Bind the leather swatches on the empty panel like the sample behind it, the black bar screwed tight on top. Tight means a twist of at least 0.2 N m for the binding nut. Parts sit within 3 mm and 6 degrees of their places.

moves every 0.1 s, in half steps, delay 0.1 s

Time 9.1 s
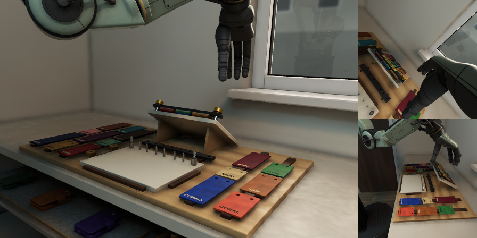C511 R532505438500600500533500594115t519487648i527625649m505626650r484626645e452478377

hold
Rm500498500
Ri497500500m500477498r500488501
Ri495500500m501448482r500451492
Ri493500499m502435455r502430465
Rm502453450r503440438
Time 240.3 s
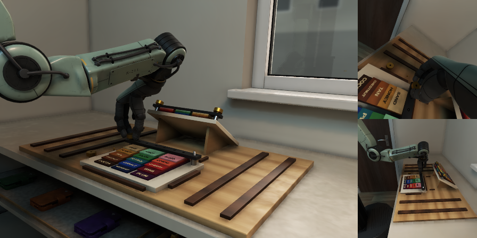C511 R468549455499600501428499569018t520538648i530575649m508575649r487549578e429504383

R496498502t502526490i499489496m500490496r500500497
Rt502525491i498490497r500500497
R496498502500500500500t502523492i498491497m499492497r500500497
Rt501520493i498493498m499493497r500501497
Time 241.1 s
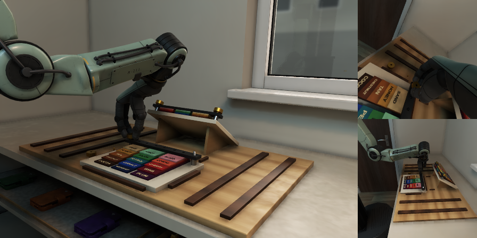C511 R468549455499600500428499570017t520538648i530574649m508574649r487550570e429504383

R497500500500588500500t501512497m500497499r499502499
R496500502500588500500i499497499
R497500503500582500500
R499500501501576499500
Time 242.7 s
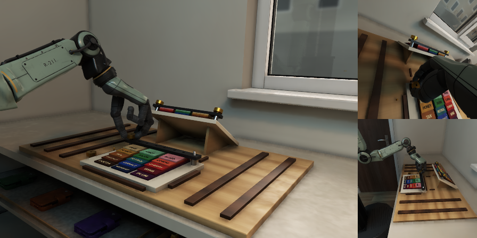C511 R468549455500600501597500525017t520538648i530575649m508575649r486552568e401514369

R501500501499580499500t500503500i500499500m500499500
R500498500499582499500t500499500i500501500m500501500
R500498500499560499500
Ri500501500m500501500
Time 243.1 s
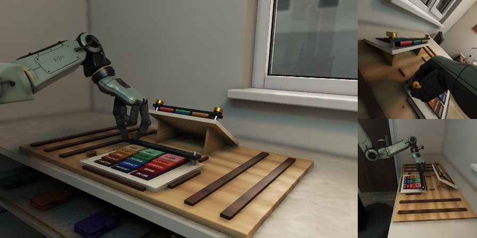C511 R468549455500600501594500466019t520537649i531575650m508575649r486552568e405510383

R501498499500478500500t500500499i500501500m500501500
R501498499500436500500t501499500i500503500m500502500
R500500497500420500500t501498500i500502500m500502500
R499500499501422499500m500501500
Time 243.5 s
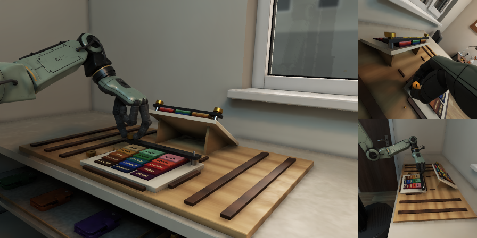C511 R468549455500600500597500478022t520536648i531577650m508577649r486552568e404511380

R500498500501426499500t500499500r500499501
R500498500501430499500t499499500i500501500m500501500r500498505
R500500500501432499500t499499500r500499506
R500500500503434500500r501499506
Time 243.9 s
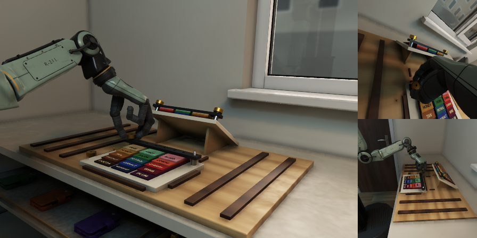C511 R468549455500600500594500533025t520534648i531578650m508578649r486551569e401514368

R501498499503438500500t500499500r501499506
R503498500501438499500r500498505
R500500500500438500500r500499504
R500500500501438501500
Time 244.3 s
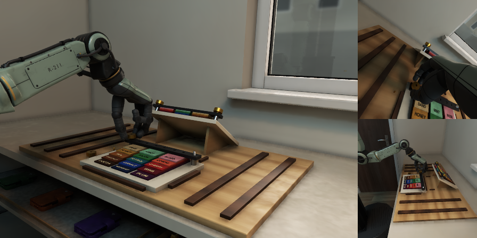C511 R468549455501600500567499574027t520533648i531579650m508579649r487549577e401515363

R500498500501438501500
R500498500500438500500
R501500501500434500500
R503500500501430501500
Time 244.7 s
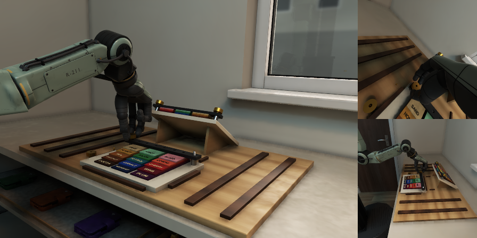C511 R468549455500600500526499597027t520533648i531579650m508579649r487549579e406514366

R501500499499426501500
R500500500499422501500
R500500500499418501500t500502500i500498500m500498500
R500500500499412501500t500504500i500496500m500496500
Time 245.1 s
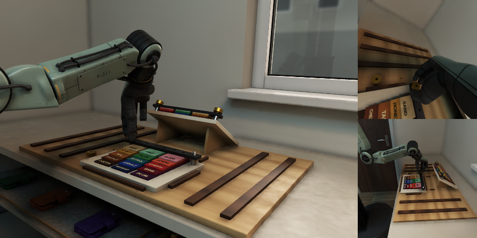C511 R468549455500600501470499595027t520533648i531579650m508579649r487549579e417510373

R501500501499426501500i500496500
R501498501499458501500t500502500i499500500m500501500
R499500499499502501500t501511497i499497499m500497499r500500498
R497500500500552500500t502521493i499492497m500492496r500500496
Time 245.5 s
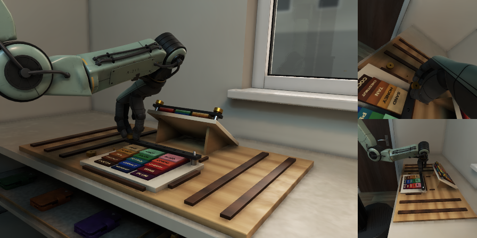C511 R468549455499600501427499569021t520535649i530576650m508576649r487549579e429504383

R497500500499582499500t503527490i499488496m499489495
R496498499500588500500r500500497
R496498502500586500500t504527490i498488496m499490496r500500497
R497498503501580499500t504526491r500500497
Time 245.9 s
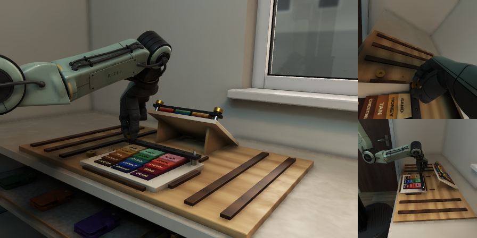C511 R468549455499600500469500595016t519539647i531574649m507574648r487549575e418510374

R497498503501574499500t504525491r500501497
R499498501501570499500t504523492i499490497m500492497r500501497
R499498501501566499500t504521493i499491497m500493497r500501497
R499498501501564499500t504519494i499492498m501494498r500501497
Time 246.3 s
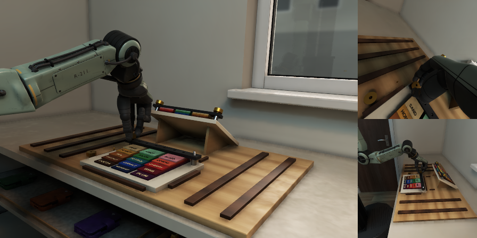C511 R468549455499600500525500597016t519539648i530574649m507573648r487550571e406514366

R497498503501564499500t503517495r500501497
R497498503499564499500t503516495i498493498m500495498r500501498
R500498503499562499500t503515496i498494498m500495498r500501499
R500498503501564499500t503513496
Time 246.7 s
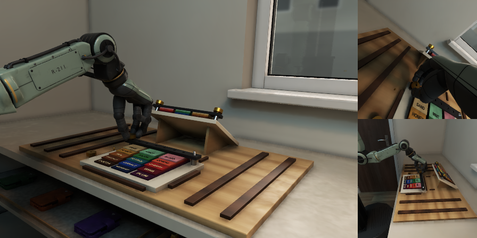C511 R468549455500600500567500574016t519539648i531574649m508574649r487551568e401515363

R499498501501564499500t503512497m500496499
R499498501499564499500
R500498503499568499500t503513496
R501498501500574500500m500495498
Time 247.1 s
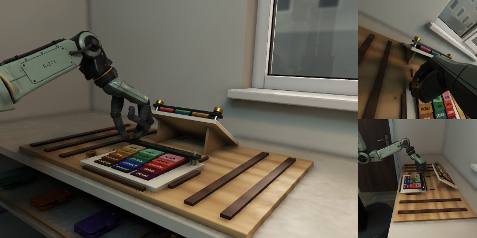C511 R468549455500600501594500535017t520538648i530575649m508574649r487551568e401514367

R501498501500576500500t501508498i500496499m500497499
R501498501499580499500t500502500i500499500m500499500
R501498501499580499500t500499500i500501500m500501500
R501498501499554499500m500501500
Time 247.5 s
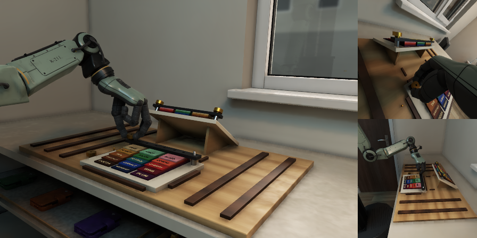C511 R468549455500600501598500479018t519537648i531575649m508574649r487551568e404511379

R500498500499518499500t501500500i500501500m500502500
R500498500500470500500t501500500i500502500
R500498500500430500500t500499500i500503500m500502500
R500500497500420500500i500501500
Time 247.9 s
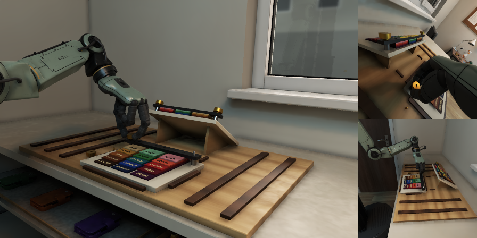C511 R468549455501600500594499466022t520536648i530576650m508577649r487551568e405510383

R500500497500422500500
R500500500501426499500t500499500m500501500r500499502
R501498501501430499500t500499500i500501500m500501500r500499506
R500498500503434500500t500498500m500502500r500497508
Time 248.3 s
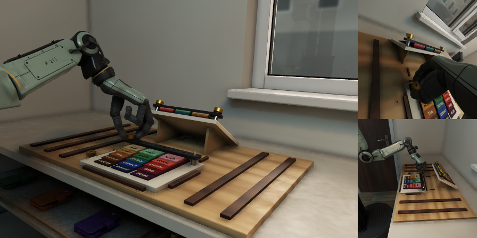C511 R468549455500600500597500524024t519535648i530578650m508578649r487551568e401514369

R500498500503436500500r500498508
R501500499501438499500i500501500r500499506
R501500499500438500500
R500500500501438501500r500500502
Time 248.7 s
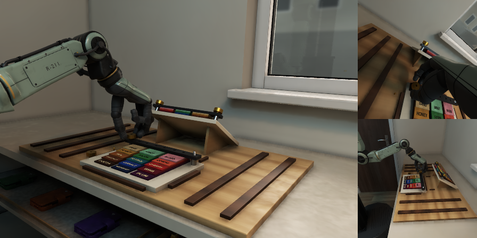C511 R468549455501600500574499567027t519533648i530579650m508580649r487548577e400515363

R500500500501440501500
R501500499501440501500
R500500500500436500500
R500500500500432500500
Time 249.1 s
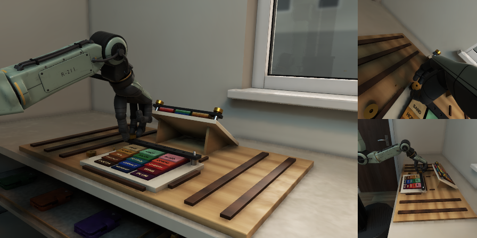C511 R468549455500600501536499593027t519533648i530579650m508580649r487548579e404514365

R501498501500430500500
R503500500499426501500
R501500499499422501500i500501500m500501500
R500500500499416501500t500503500i500498500m500498500
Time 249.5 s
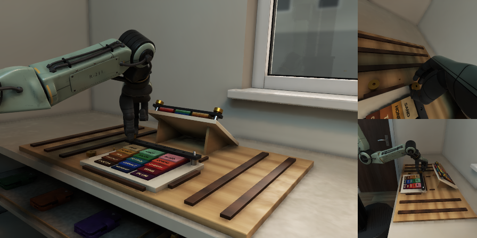C511 R468549455500600501482499598027t519533648i530579650m508580649r487548579e415511371

R500500500499410501500t500504500i500496500m500496500
R501498501499430501500
R501498501499466501500t500499500i500499500m500500501
R499500499499490501500t501508498i500498499m500499499r500500499
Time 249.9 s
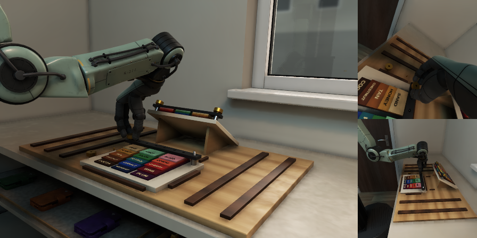C511 R468549455499600501430499571022t519535649i530576650m508577649r487548579e428505382

Rt502519494i499493498m500493497r500500497
R499500501t503532488i498486495m499486494r500500496
Rt504533487i498486495m499486494
Rt504531488i498488496m499488495r500500497
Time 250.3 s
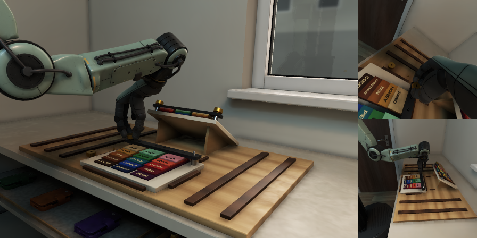C511 R468549455499600500426499568016t519538648i530573649m508574648r487549577e430504383

R497498503499524499500t504529489r500500497
R497500503499562499500t503527490i499490497m500490496r500500497
R497500503501586499500t502524491i499491497m500492497r500501497
R499498501501588499500t502521493i499492498m500494498r500501497
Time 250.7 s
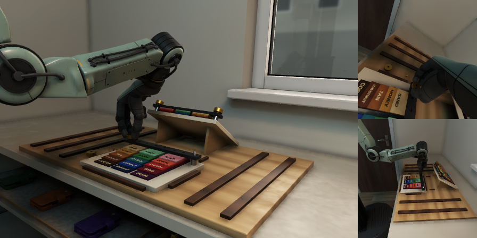C511 R468549455499600499442500582015t520539648i530573649m507573648r487549573e425507379

R499500501501584499500t502518494i499495498m500495498r500501497
R500500503501580499500t502515496i499495499m500495498r500501497
R500500503501574499500t502513496i499496499m500496498
R500500503501570499500i499497499r500501498
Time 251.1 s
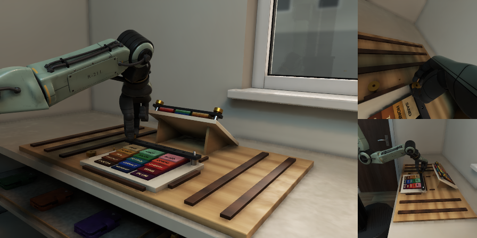C511 R468549455499600500502500600016t518538648i531573649m508575649r487550569e411513369

R500500503501566499500t504513496r500502499
R500498503501564499500t506514496i499496499m500494498
R501498501500564500500t507517495i499494498
R501498501499564499500t507519495i498492498m500492498
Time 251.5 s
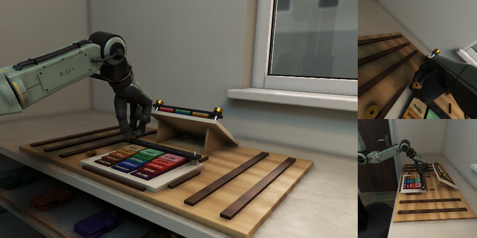C511 R468549455499600501549500587017t517538647i531574649m508575648r487552567e402514363

R501500501500564497500t505519494m500492497
R501500501500564497500m500491497
R501500501500566500500t506517495m500492497
R501500501500566500500t507515496i499493498m500493498
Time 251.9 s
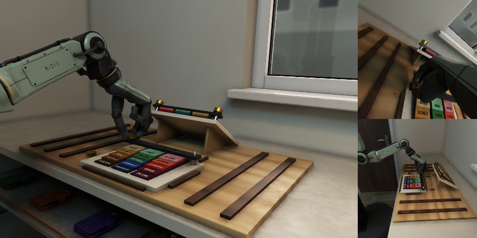C511 R468549455500600501584500555016t516539648i531574649m508575649r487552567e400514364

R501498501499570499500t508513497i499494498m500494498
R501500501499574499500t509513497m500496498
R500500503499576499500t505507499i499497499m500498499
R501498501499582499500t498501499i499500500m500499500
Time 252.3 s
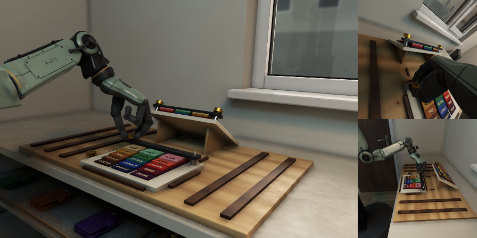C511 R468549455500600501600500505017t518538648i531574649m508574649r487552567e402513373

R503498500499576499500t497500499i500501500m500499500
R500498500500546500500i500501500m500501500
R500498500499508501500t499500500i500501500
R499500499499462501500i500502500m500501499
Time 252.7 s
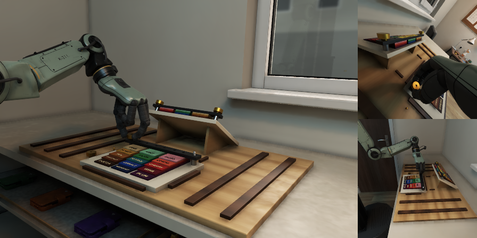C511 R468549455501600501590499457020t515537648i531575650m508576649r487552567e406509386

R500500497500428500500t501498500i500503500m500502499
R500500497500420500500m500502500
R500498500500422500500i500501500
R500500500501426499500t501499500i500501500r500498504
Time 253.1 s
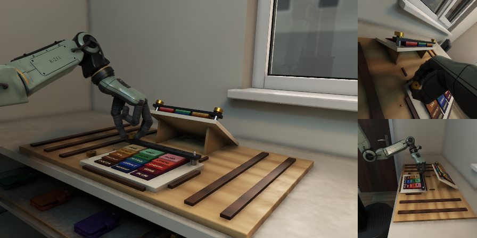C511 R468549455500600500600500498024t516535648i531578650m508578649r487552567e403512375

R500500500501430499500t502498501m500501501r500499506
R500498500503434500500t503498501r500499506
R500498500503436500500r500499506
R501500499503438500500r500498505
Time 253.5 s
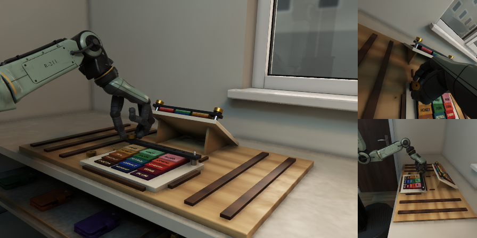C511 R468549455500600500587500549027t517533648i531579650m508579650r487551573e401514365

R501500499501440499500t501500500r500498505
R500500500500440500500
R500500500501438501500
R500498500501438501500r500500501
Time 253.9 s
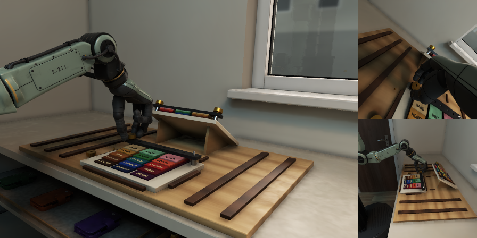C511 R468549455500600500555500583027t519533649i531579650m508579650r487548579e402514363

R500498500500436500500
R501500499500434500500
R503500500500434500500
R501500501500452503500
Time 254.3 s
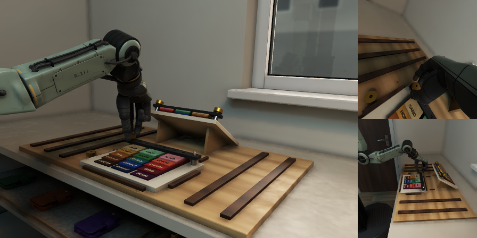C511 R468549455500600501509499600027t519533649i531579650m508579650r487548580e409513367

R500500500500478503500
R500500500500494500500
hold
hold
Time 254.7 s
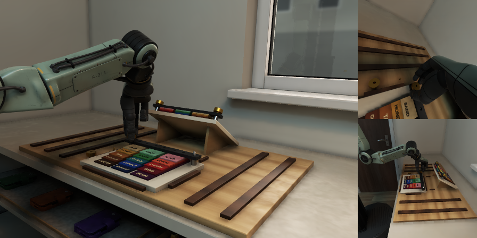C511 R468549455500600501487499599027t519533649i531579650m508579650r487548580e414512371

hold
hold
Rt500502500i500498500m500499500
R500502500t501505499i499499500m500497499r500500499
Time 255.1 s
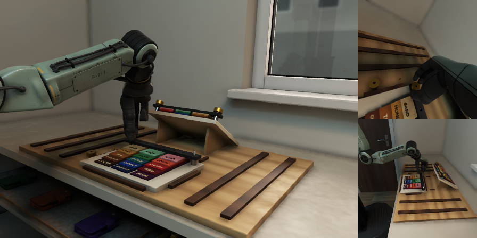C511 R468549455500600501487499599027t519533649i531579650m508579650r487548580e414512371

Rt500501500i500500501m500499500r499500500
Ri500497500m500496500r500500501
Rt500499500i500496500m500496500r500500501
Ri500494500m500495500
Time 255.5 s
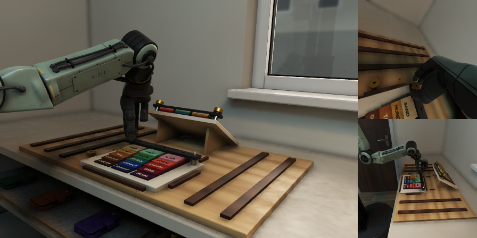C511 R468549455500600501487499599023t519534649i531577650m508576650r486548580e414512371

Ri500495500m500495500
Ri500495500m500501500
Ri500494500m500501500
Rt501510498i499495498m499494498r500500498
